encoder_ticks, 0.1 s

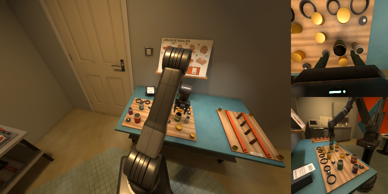R joints 29 52 81 0 48 -13, 502 -316 872, 0 1 -100, -28 -96 0, 72. Torso joints 489. Base. Camera -83 -5 1540, 76 -3 -65, -4 -100 0
2374,2635,2967,2050,2593,1902,72,489,0,0,2048

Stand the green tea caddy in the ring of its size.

2375,2641,2967,2051,2586,1902,72,489,0,0,2048
